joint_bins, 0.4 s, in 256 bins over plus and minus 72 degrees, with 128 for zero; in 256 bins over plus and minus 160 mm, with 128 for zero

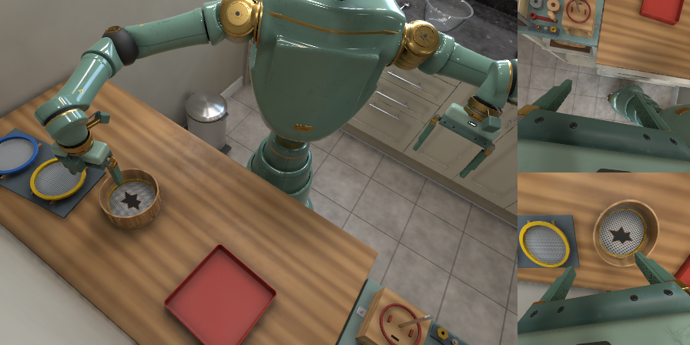R joints 51 72 -37 81 -145 121 148, 436 -550 171, 0 1 -100, 13 99 1, 107. L joints 68 76 -35 135 -121 114 -15, 367 289 323, 34 -21 -92, -55 -83 -2, 110. Torso joints 386. Base. Camera 849 -188 891, -55 6 -83, -7 99 12

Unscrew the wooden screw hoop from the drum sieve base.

104 128 136 124 139 103 137 57 128 128 128 128 128 128 128 255 128 128 128 128
